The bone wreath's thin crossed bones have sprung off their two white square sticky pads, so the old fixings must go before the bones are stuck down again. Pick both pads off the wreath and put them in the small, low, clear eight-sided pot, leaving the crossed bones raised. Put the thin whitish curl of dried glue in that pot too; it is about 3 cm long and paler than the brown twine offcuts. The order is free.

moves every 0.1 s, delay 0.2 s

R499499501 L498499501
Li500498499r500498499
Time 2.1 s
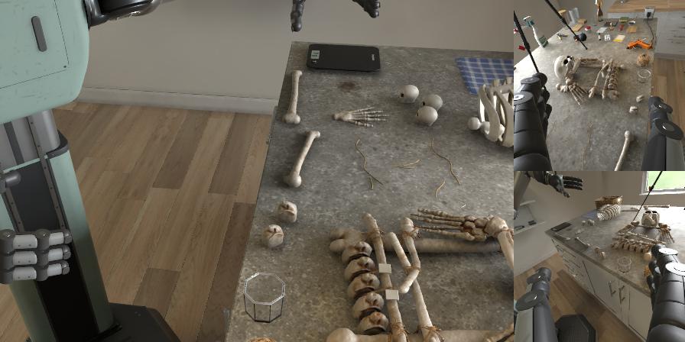C537 R435603369575524561561510421126t500425645i523574647m500574647r477574647e318616355 L537589490525543413404519482126t500576645i523426647m500426647r477426647e463600581

R498499500 L499499500i500490495r500490495
L499499500i500486493r500486493
Li500480489r500480489
Li500485491r500485491
Li500487491r500487491
Li500491493r500491493
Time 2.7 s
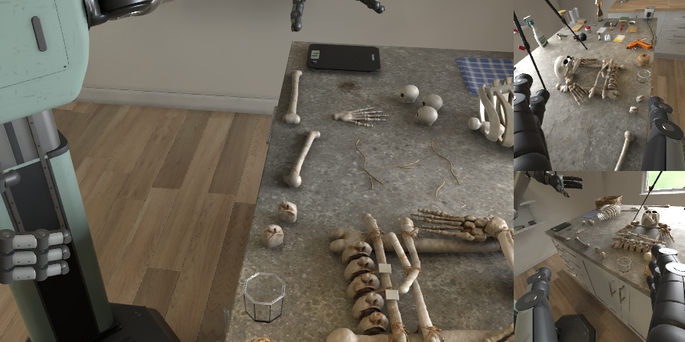C537 R434602369575524561561510421126t500425645i523574647m500574647r477574647e318616355 L537589490525543413404519482126t500576645i523409638m500426647r477409638e463599581

hold
Li500497497r500497497
L499500498t500496500m500504500
L499502495t500493500m500508500
L499502495t500490500m500510500
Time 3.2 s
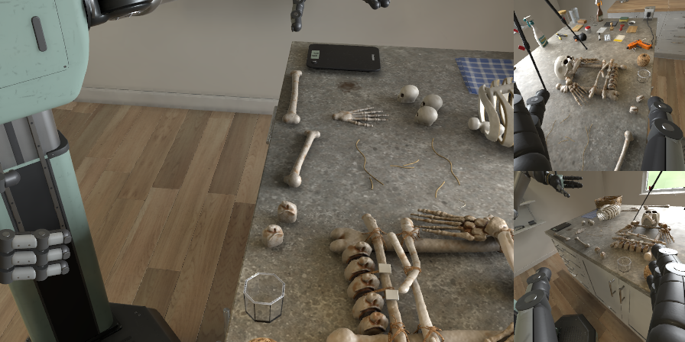C537 R434602369575524561561510421126t500425645i523574647m500574647r477574647e318616355 L537589490525543413404519482126t500576645i523399630m500426647r477399630e463599581

Lt500489500m500510500
Lt500491500m500510500
Lt500492500m500511500
Lt500494500m500511500
Lt500494500m500511500
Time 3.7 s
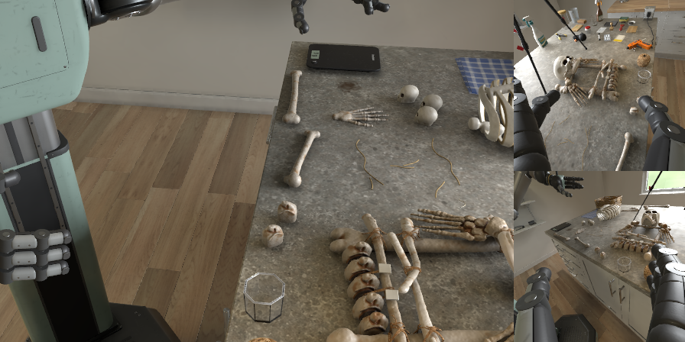C537 R435602369575524561561510421126t500425645i523574647m500574647r477574647e318616355 L537589488525543413404519482103t500562646i523401632m500441647r477401632e464600581

L498499500t500494499m500511497
Lt500493499m500511493
L498498501t500492499m500511489
Lt500491499m500510486
L498499501t500491496m500510490
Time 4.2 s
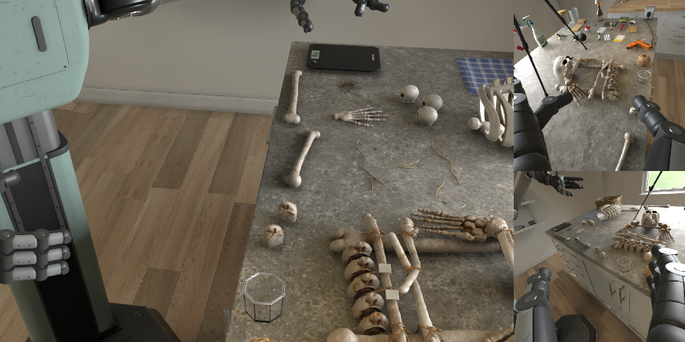C537 R435602369575524561561510421126t500425645i523574647m500574647r477574647e318616355 L537589488525543413404519482076t500553645i523401632m500459642r477401632e464600581

Lt500490493m500510495
Lt500491490m500511498
Lt500491488m500511500
L499499499t500491490m500505500
L500500497501501499500t500491494m500504500
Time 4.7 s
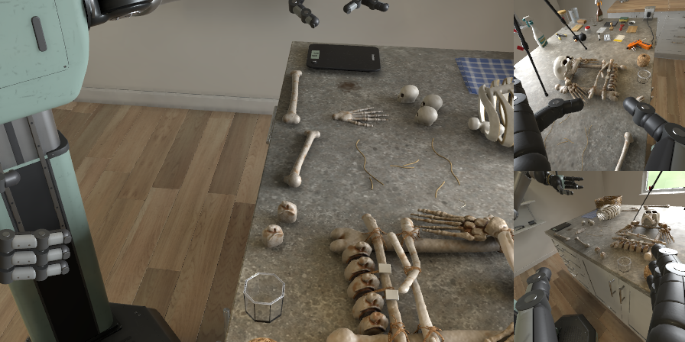C537 R434602369575524561561510421126t500425645i523574647m500574647r477574647e318616355 L537589488525543413404519482046t500539637i523401632m500475631r477401632e463600581

L502500495501502499500t500492497
L504501492502503499500t500493500
L506502488503504498500t500494500e518496494
L507503484503505498500t500494500e522495492
L508504482504506498500e523490492
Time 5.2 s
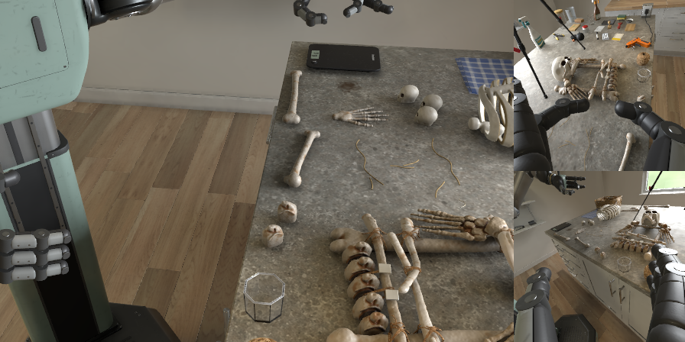C537 R434602369575524561561510421126t500425645i523574647m500574647r477574647e318616355 L538590485522545413403521486028t500527629i523401632m500481631r477401632e466598581

L509505479505507497500t500501500m500501500e526488490
L509506475506508496500t500499499i500498498m500505498r500498498e529488487
L509508472506509496500t500499500i500497497m500499500r500497497e531487484
L509510470507509496500m500501500e533486481
L509511467508510495500t500498501i500497498m500498501r500497498e534483478
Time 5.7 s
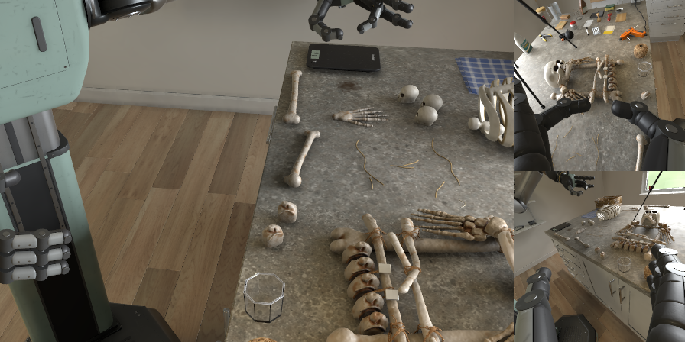C537 R435602369575524561561510421126t500425645i523574647m500574647r477574647e318616355 L543594473514551415404527501023t500523629i523401633m500483630r477401633e480593575

L508513464509511495500t500498500e536481474
L506515463509511494500i500496496r500496496e534482472
L505516461510512493500m500499500e533481468
L504517461511513493500i500498498r500498498e533478464
L502521461512513493500
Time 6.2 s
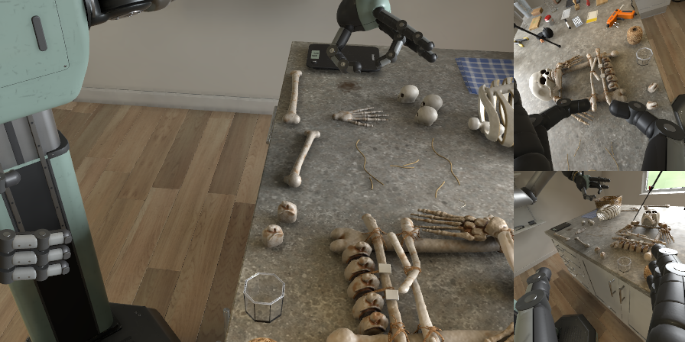C537 R435602369575524561561510421126t500425645i523574647m500574647r477574647e318616355 L548601454502564423409534525022t500521629i523399630m500482631r477399630e498585562

L501521460512513492500
L499522460512514492500
L498523462513515491500e523479451
L497523465513515490500e519480450
L497521466513514490500e515480450
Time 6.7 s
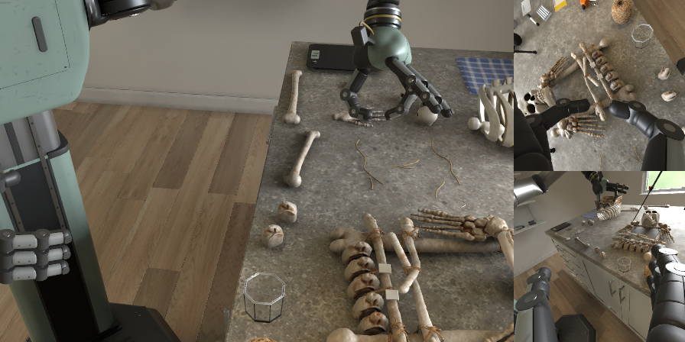C537 R435602369575524561561510421126t500425645i523574647m500574647r477574647e318616355 L549614433494579440425536555022t500521629i523397629m500481631r477397629e514574540

L495523467513515490500
L496520469513515489500
L495520472513514489500
L496518474512514489500e501486449
L496516476511514490500e498486451
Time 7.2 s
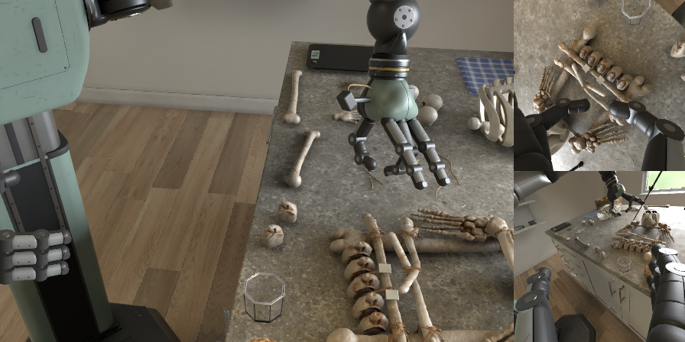C537 R435603369575524561561510421126t500425645i523574647m500574647r477574647e318616355 L548627415497593463451531582022t500521629i523397629m500481631r477397629e521564513

L496513478511514490500
L495511480511513490500
R499500501 L496510481510512490500
L496508482509512490500
L496506485508511491500
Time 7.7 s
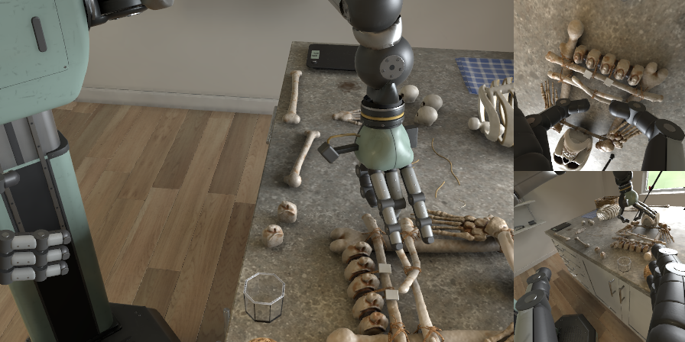C537 R434603369575524561561510421126t500425645i523574647m500574647r477574647e317616356 L547635403508598482479519596022t500521629i523397629m500481631r477397629e520558488

L497504487507509492500
L497503488506508493500e488494469
L498502490506507494500e488495474
L498500492505506495500
L498500494503505496500
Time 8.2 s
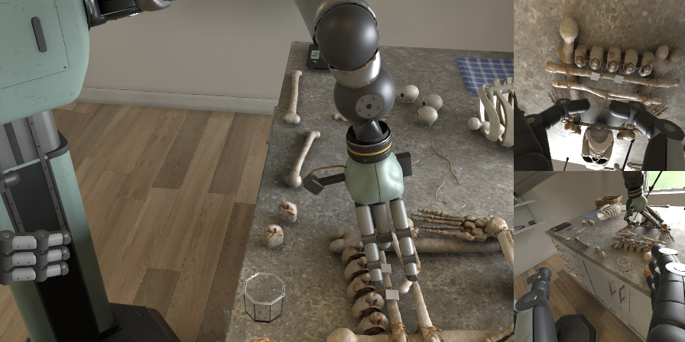C537 R434603369575524561561510421126t500425645i523574647m500574647r477574647e317616356 L546639395520598494499506600022t500521629i523397629m500481631r477397629e514555471

L498500496502503497500
L499500499501502498500
hold
hold
L499499501500500500500
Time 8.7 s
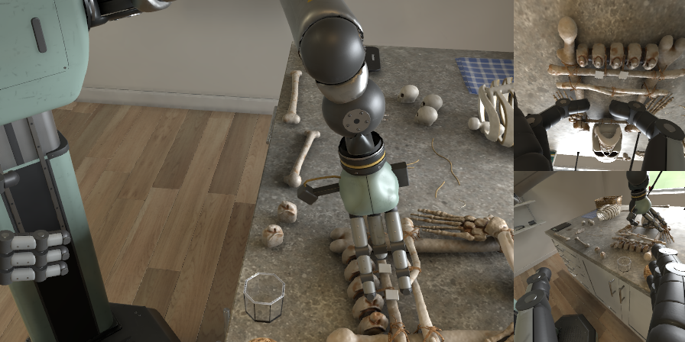C537 R434603369575524561561510421126t500425645i523574647m500574647r477574647e317616355 L545639392526597497506501600022t500521629i523397629m500481631r477397629e511554465

hold
L500501501
L502508501e498502493
L505516501
L507524501
L508530501
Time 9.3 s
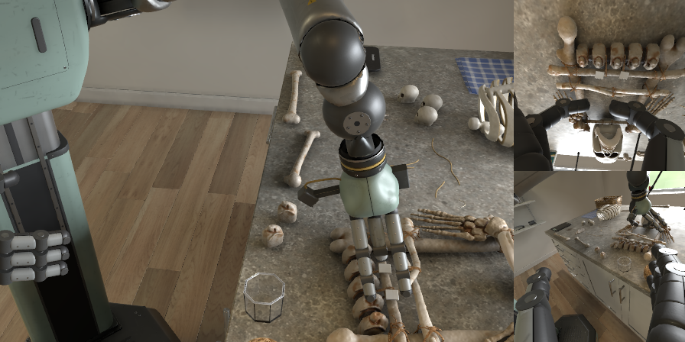C537 R434603369575524561561510421126t500425645i523574647m500574647r477574647e317616356 L546640392526597497506501600022t500521629i523397629m500481631r477397629e511554464

L509531500
L508530501500499500500
L506524501
L504516501
L502507501
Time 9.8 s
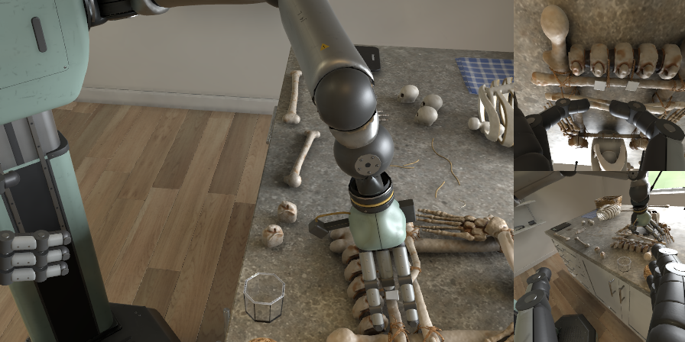C537 R434603369575524561561510421126t500425645i523574647m500574647r477574647e317616356 L550656392526597498505501600022t500521629i523397629m500481631r477397629e512563461

hold
hold
L500504501
L502510501
L503513501
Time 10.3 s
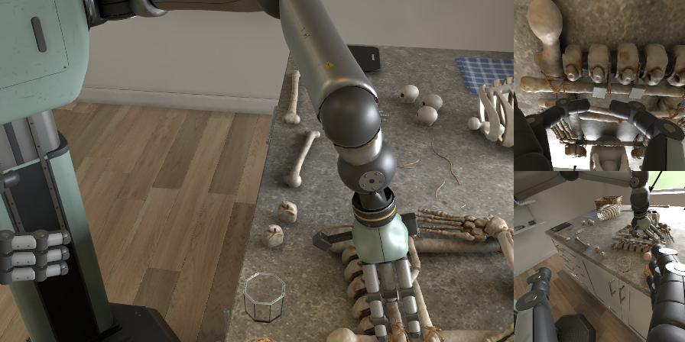C537 R434603369575524561561510421126t500425645i523574647m500574647r477574647e317616356 L552660391526597498505501600022t500521629i523397629m500481631r477397629e512566460

L503512501
L502509501
L501505501
L500503501
L500502502
